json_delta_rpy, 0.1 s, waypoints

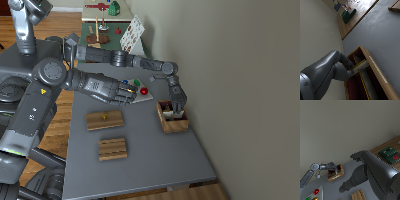R 388 -191 397, 32 78 -54, 91 -41 -4, 96, tips 15 -12 123, 21 106 124, 4 106 125, -13 107 122, -28 104 102. L 648 91 82, 17 1 -99, -26 97 -3, 0, tips 15 -39 124, 25 -51 125, 6 -52 124, -10 -43 56, -22 -42 51. Base. Camera 458 -798 782, 5 81 -58, 100 -1 7

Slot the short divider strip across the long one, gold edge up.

{"right": {"position": {"x": -0.4, "y": 0.4, "z": 0.2}}, "left": {"position": {"x": -0.5, "y": -0.4, "z": -22.1}, "rotation": {"roll": 0.6, "pitch": 0.6, "yaw": 0.0}, "thumb": {"thumb_x": 0.9, "thumb_y": -8.8, "thumb_z": -3.0}, "index": {"index_x": -1.4, "index_y": 4.4, "index_z": -1.7}, "middle": {"middle_x": -0.5, "middle_y": 4.7, "middle_z": -2.5}, "ring": {"ring_x": -0.1, "ring_y": -0.2, "ring_z": -0.3}, "little": {"little_x": 0.4, "little_y": 0.0, "little_z": 0.0}}, "base": {"forward": 0.1, "left": 0.1, "turn_left": 0.0}}
